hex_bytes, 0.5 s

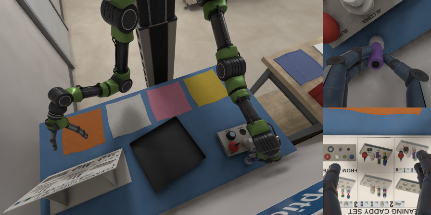R -476 751 214, 21 83 -51, 89 5 44, 126, tips 0 -75 146, 12 74 147, -12 74 147. L 452 829 141, 0 100 0, 94 0 -35, 16, tips 0 17 146, 12 -15 147, -12 -17 147. Base. Camera 1738, -2 88 47, 100 3 0

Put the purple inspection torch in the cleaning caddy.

80080080080080080000080080080080080080080080080080B7F76B7800800800FFF8007F57F480080C7FD80080D7FA800800800
